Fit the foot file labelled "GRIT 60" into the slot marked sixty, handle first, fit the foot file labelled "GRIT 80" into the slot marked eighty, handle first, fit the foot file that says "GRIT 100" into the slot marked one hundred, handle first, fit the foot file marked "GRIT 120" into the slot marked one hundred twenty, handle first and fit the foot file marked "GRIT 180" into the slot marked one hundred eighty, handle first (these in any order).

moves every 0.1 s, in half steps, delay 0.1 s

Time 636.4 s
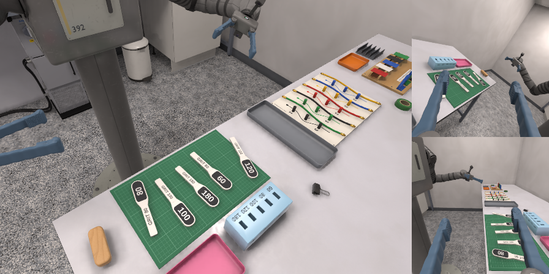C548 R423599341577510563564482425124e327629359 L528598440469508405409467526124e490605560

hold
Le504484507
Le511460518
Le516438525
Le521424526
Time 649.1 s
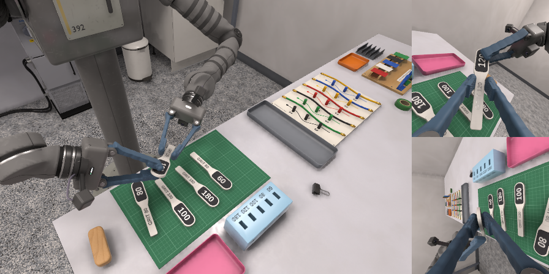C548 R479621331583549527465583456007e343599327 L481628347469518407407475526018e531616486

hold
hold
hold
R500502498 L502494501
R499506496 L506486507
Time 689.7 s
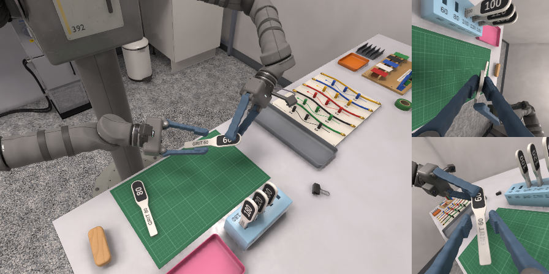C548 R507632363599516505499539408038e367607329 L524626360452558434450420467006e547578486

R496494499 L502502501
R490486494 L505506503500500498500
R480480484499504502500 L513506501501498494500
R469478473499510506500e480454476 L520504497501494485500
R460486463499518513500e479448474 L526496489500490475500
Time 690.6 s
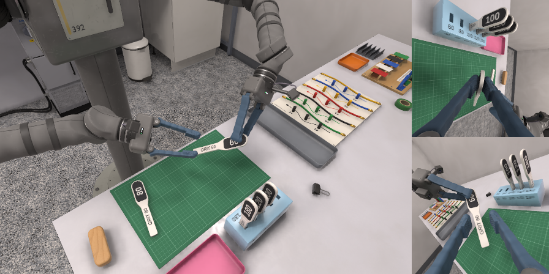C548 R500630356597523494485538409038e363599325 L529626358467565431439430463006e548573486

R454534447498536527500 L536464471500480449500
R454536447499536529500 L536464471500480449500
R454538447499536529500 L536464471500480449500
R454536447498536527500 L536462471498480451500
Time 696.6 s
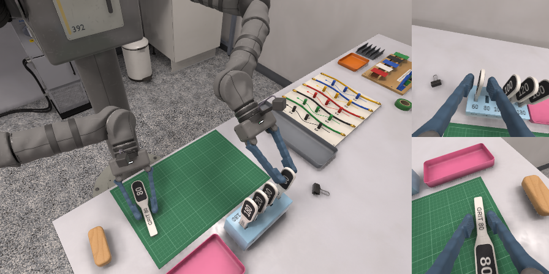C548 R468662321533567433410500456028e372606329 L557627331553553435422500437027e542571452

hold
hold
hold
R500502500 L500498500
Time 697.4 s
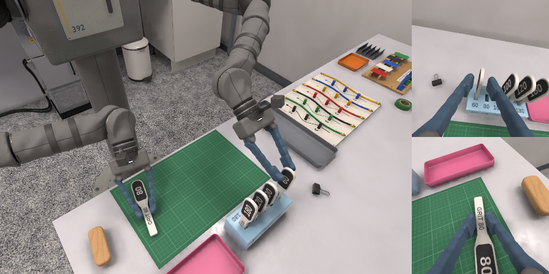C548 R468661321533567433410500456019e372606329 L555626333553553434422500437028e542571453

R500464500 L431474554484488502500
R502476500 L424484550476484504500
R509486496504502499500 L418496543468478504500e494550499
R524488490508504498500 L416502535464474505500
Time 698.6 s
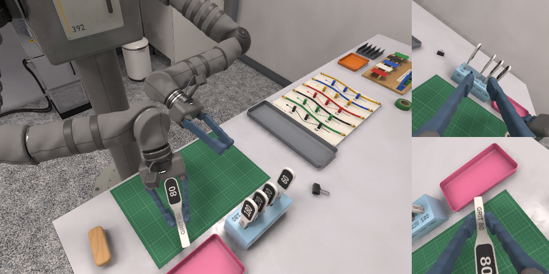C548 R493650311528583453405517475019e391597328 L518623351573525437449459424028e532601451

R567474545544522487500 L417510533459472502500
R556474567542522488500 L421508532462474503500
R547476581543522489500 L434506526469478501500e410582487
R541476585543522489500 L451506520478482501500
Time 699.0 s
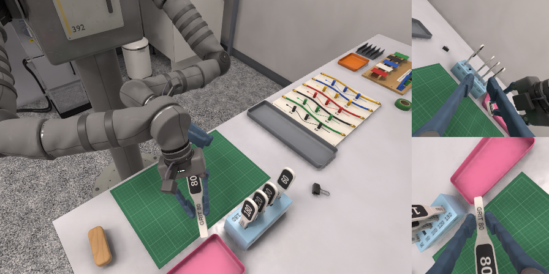C548 R504646318529591470404528492019e401594331 L506625356582514444460443428028e517620448

R540476585543520489500 L472504511
R536478580541520490500
R531480567535516491500
R523486550525512494500 L498500500
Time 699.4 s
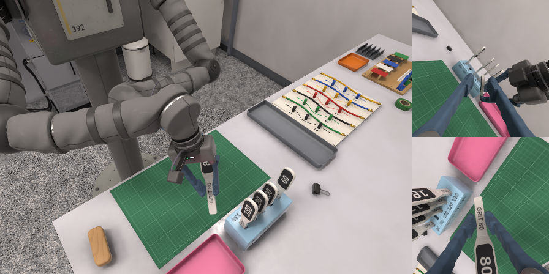C548 R510642330532594487406533509019e407593333 L501625358585510448465437430028e508627447

R513490530516506496500
hold
hold
hold
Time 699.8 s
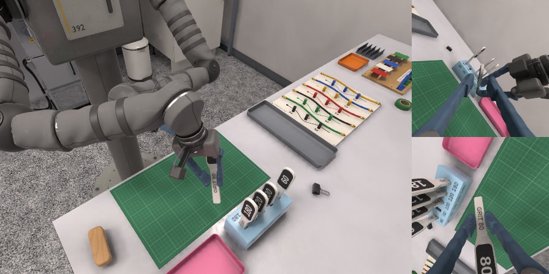C548 R513640335533594494407534516019e409593335 L501625358585510448465437430028e508627447

hold
L507502496498500500500
R500500500 L518502489
L534504479
L545506472498500499500
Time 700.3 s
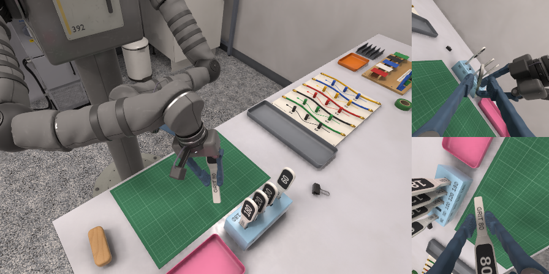C548 R513640335534594494407534516019e409593335 L502626357585510448465437431028e508627447

L545506472
L535504477498500500500
L523502484
hold
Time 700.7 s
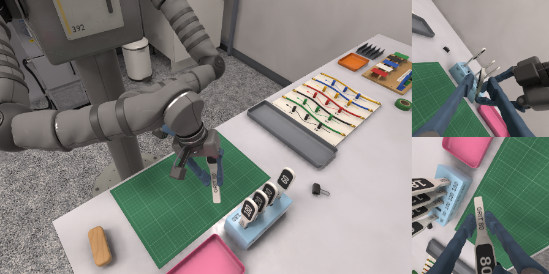C548 R513640336534594494407534516019e409593335 L509626353585509448465436431028e512623446

hold
hold
hold
L500500500500500500472
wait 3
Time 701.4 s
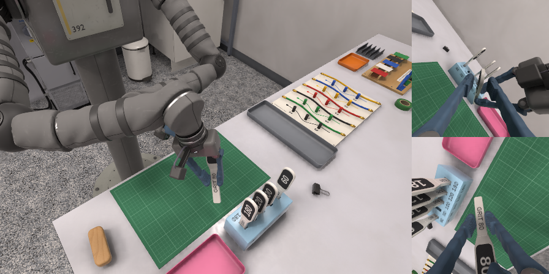C548 R513640336534594494407534516019e409593335 L510626352585509448465436431028e513622446

hold
hold
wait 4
R500500500500502500519
hold
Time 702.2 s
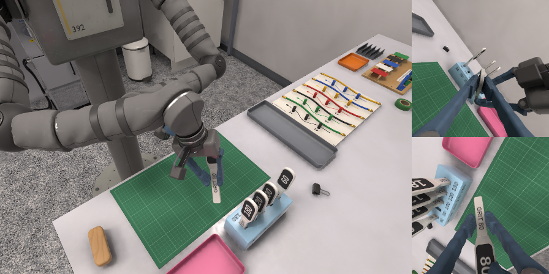C548 R513640336534594494407534516019e409593335 L510627352585509448465436431006e513622446

hold
hold
hold
hold
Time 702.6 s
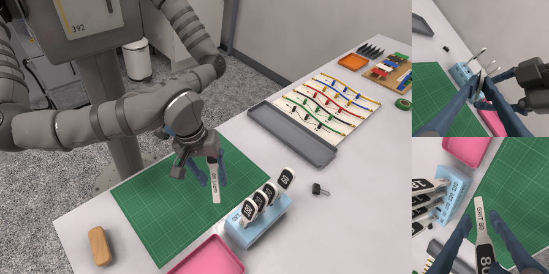C548 R513640336534594494407534517038e409593335 L510627352585509448465436431006e513622446

L502502501
R500498498 L503504505
R499494494 L512504505506504499500
R495490489 L521498503512508499500
R492488485 L533488494522514497500e558444510
R492486483 L541478484530520497500e574418507
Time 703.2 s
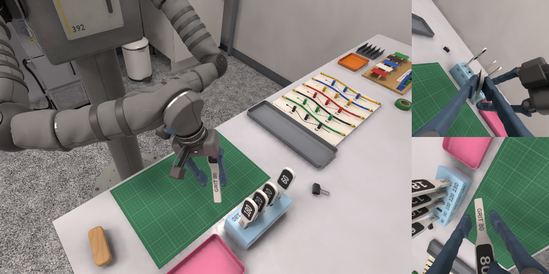C548 R512640335534594494407534517038e408593334 L511627353584510447464438431006e515621447

R489484482 L548470478536526497500
R489484482 L553464473540528496500
R489486482 L553460473543528498500
R487490483 L552460471545528497500
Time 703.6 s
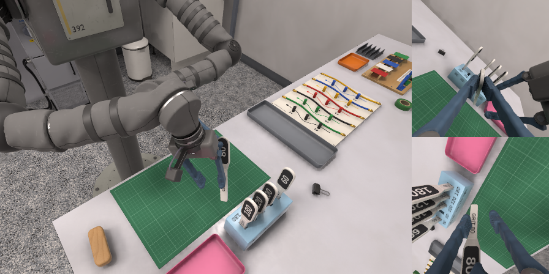C548 R511637332534594494407534517038e407591333 L518623350578518440454451426006e527607448

R485494483 L552458471545528497500
R482496484 L552460471543530498500
R480498484 L553460473543530498500
R480500484 L555460472542530496500e539384523
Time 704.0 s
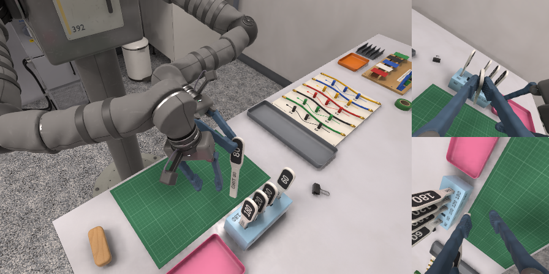C548 R509636329534594494408534517038e405591332 L526617345569531435442470424006e537589450

R479500482 L555458472542528496500
R479502482 L552460471542528496500
R479500482 L553464466538526497500
R480500484 L555476457531522499500
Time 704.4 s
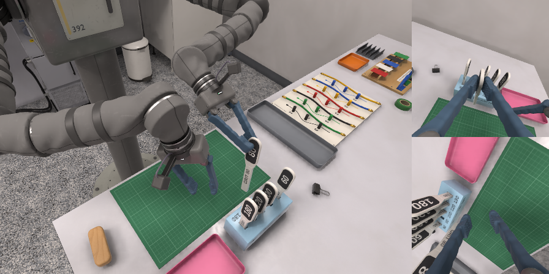C548 R506636327534594494408534517038e402591330 L535611341560545434430489429006e542572453

R481500482 L559490448522516499500
R482500484 L559504440
R484500485 L555512441
R487500489 L543514450
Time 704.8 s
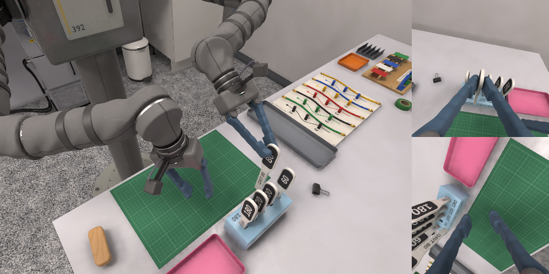C548 R503636324534594494407534517038e399591329 L544609333554554435424499436006e542564452

R490500492 L531512466
R495500495
hold
hold
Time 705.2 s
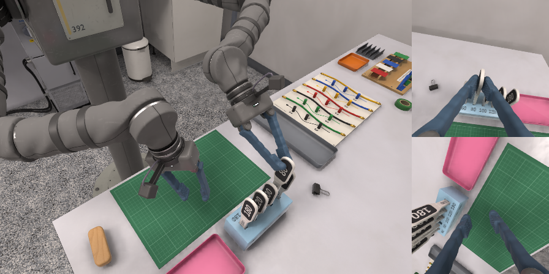C548 R501636323534594494407534517038e397591328 L549610327553554435423500436006e540565448

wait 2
L500502500
L500506498500502502500
L500512498
L500514500
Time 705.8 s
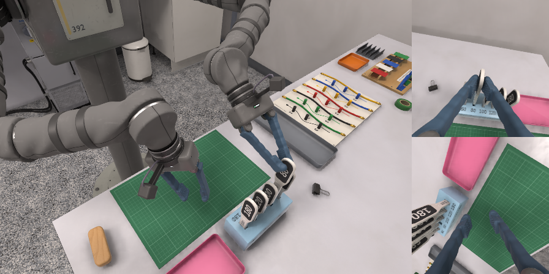C548 R501636323533594494407534517038e397591328 L550611327553554435423500436006e540566448

L500516500
L500514500
L500512500
L500508500
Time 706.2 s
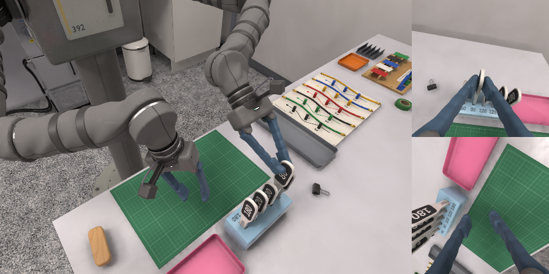C548 R501636323533594494407534517038e397591328 L550613326553555435422499437006e540567448

hold
hold
hold
L500510500
L500520500
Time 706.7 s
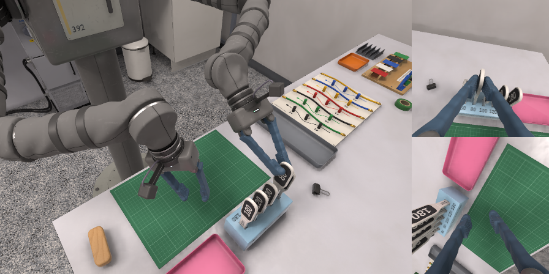C548 R501636323534594494407534517038e397591328 L550614326552555435422499437006e540567448

L499540502
L499552502
L499558502
L500554502
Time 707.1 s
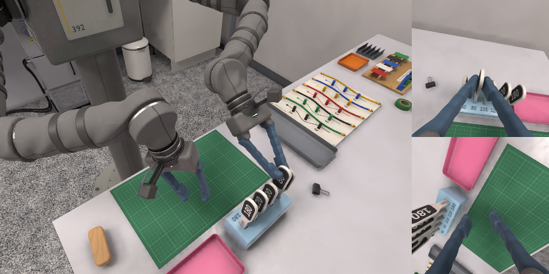C548 R501636323534594494407534517038e397591328 L550619327553555435422499437006e540570448

L500540500
L500526500
hold
hold
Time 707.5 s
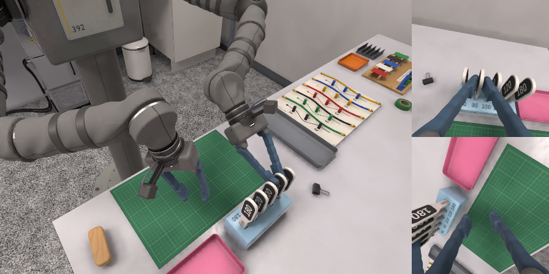C548 R501636323533594494407534517038e397591328 L550626327553555435422499437006e539574448

hold
hold
L500502500500500498510
L500502500500500498509
hold
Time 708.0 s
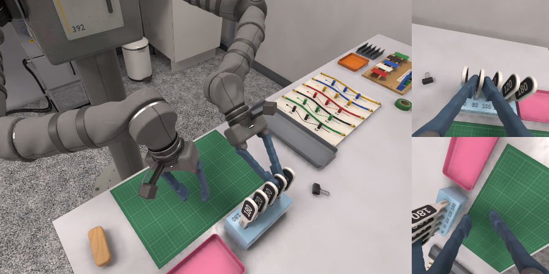C548 R501636323534594494407534517038e397591328 L550626327553555435422500437006e539574448

hold
hold
hold
L495496505
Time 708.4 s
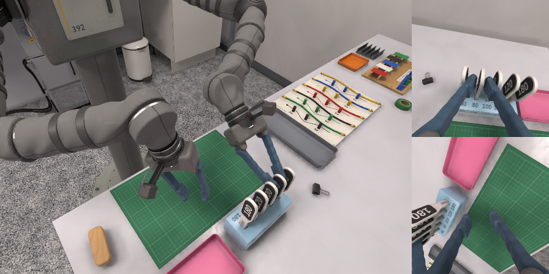C548 R501636323534594494407534517038e397591328 L550627327553554435422500437016e539575448

L489490513
L478480528
L463466544e515478527
L453456559
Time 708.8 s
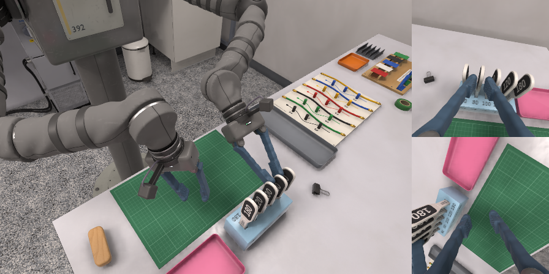C548 R501636323534594494407534517038e397591328 L548625329553554435422500437016e540574449

L446448565
L451452561
L459460549
L473472533
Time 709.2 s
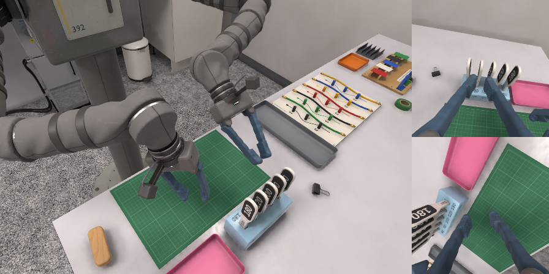C548 R501636323534594494407534517038e397591328 L541619338553554434422500437016e543570454

hold
L494494510
hold
hold
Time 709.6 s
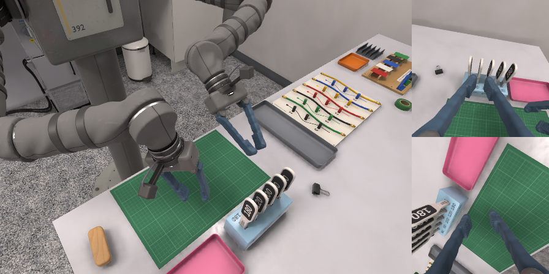C548 R501636323534594494407534517038e397591328 L537615342553554435422500437016e543569457

hold
hold
hold
L495494505500500502540
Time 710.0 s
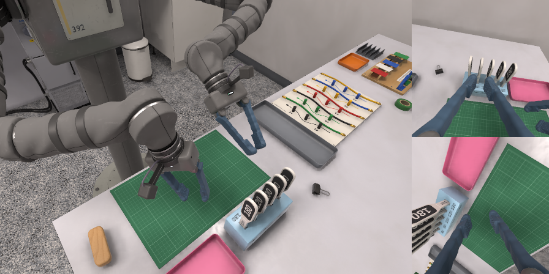C548 R501636323533594494407534517038e397591328 L537615342553554435422500437016e544569457

L488488511500500502540
L481478523500500502540
L475472531500500502540
L475472531500500502540
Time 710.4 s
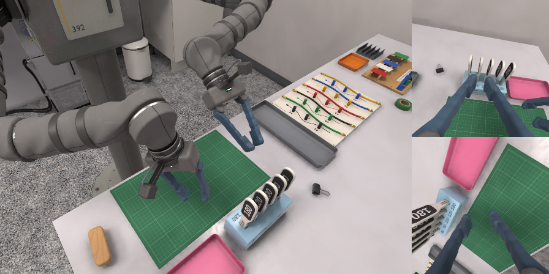C548 R501636323534594494407534517038e397591328 L535613344553555435422499437021e544568457

L480476526500500500528
L486486518
hold
hold
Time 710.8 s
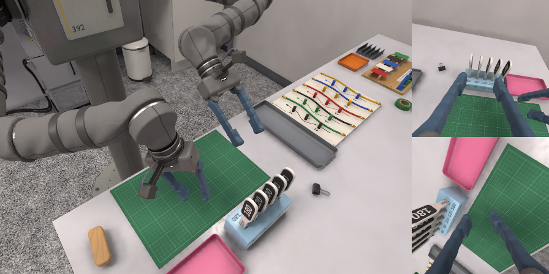C548 R501636323534594494407534517038e397591328 L532609348552555435422499437059e545566460

hold
hold
hold
hold
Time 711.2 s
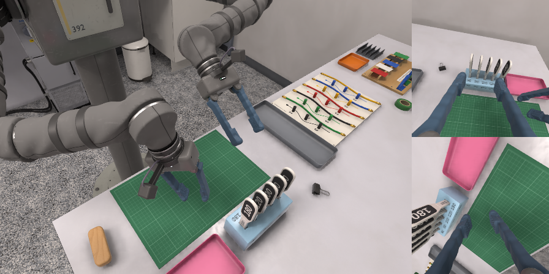C548 R501636323533594494407534517038e397591328 L532609348552555435422499437059e545566460

hold
hold
hold
hold
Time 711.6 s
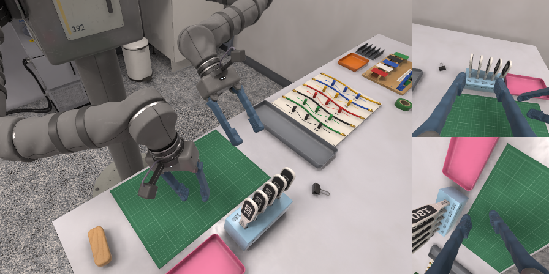C548 R501636323533594494407534517038e397591328 L532609348552555435422499437059e545566460

done
